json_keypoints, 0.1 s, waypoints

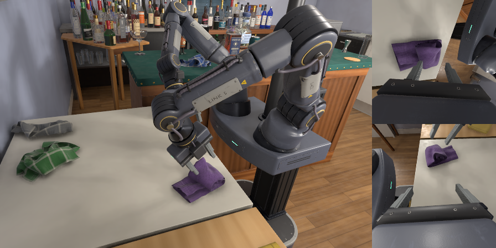R 372 5 888, -3 67 -74, 100 4 0, 110. L 401 208 870, -53 -10 -85, -83 -15 53, 58. Base. Camera 685 681 1301, -37 -79 -49, -91 40 4
{"right": {"points": [375.3, -74.9, 977.2, 307.3, 2.7, 887.9, 437.1, 7.9, 888.1]}, "left": {"points": [464.2, 219.4, 971.1, 368.8, 202.0, 890.4, 433.4, 213.7, 848.9]}, "base": [0.0, 0.0, 0.000]}

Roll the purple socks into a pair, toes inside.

{"right": {"points": [374.6, -75.3, 977.2, 306.4, 2.0, 887.8, 436.3, 7.7, 888.2]}, "left": {"points": [426.4, 212.5, 994.2, 352.2, 197.9, 892.1, 430.6, 213.3, 867.2]}, "base": [-0.3, 0.1, 0.000]}
